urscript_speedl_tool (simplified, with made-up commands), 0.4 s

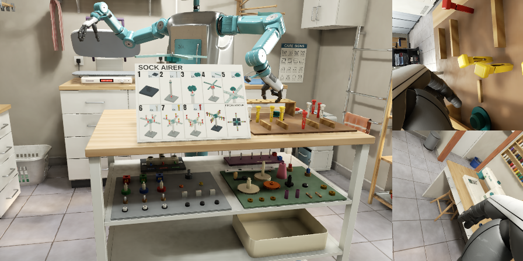R -658 -33 1927, 0 100 0, -59 0 -81, 96, tips 15 -12 123, 21 106 124, 4 106 125. L 351 223 1366, 4 80 60, -92 -21 34, 25, tips 15 -19 124, 15 -75 125, 6 -44 74. Base. Camera 1208, 1 27 96, 100 -2 0

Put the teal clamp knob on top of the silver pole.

right: speedl(in_tool([0.000, 0.000, 0.000, 0.00, 0.00, 0.00]), a=5)
right: rq_move(0)
right: set_thumb([0.000, 0.000, 0.000])
right: set_index([0.000, 0.000, 0.000])
right: set_middle([0.000, 0.000, 0.000])
left: speedl(in_tool([0.004, -0.042, 0.026, -0.62, -0.03, -0.77]), a=5)
left: rq_move(189)
left: set_thumb([0.000, 0.000, 0.000])
left: set_index([0.000, 0.000, 0.000])
left: set_middle([0.000, 0.000, 0.000])
set_base([0.000, 0.000, 0.000])
